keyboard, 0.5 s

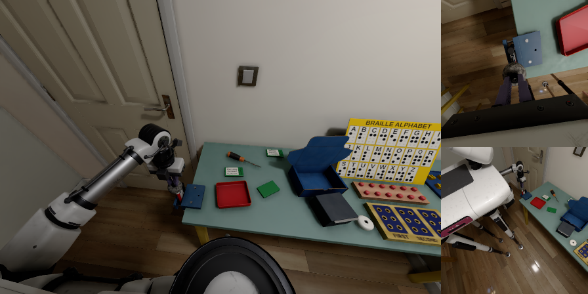R -183 492 312, 0 100 0, 99 0 -11, 15. Base. Camera 651, 0 70 71, 100 0 0

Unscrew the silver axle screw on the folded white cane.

> q20 x15
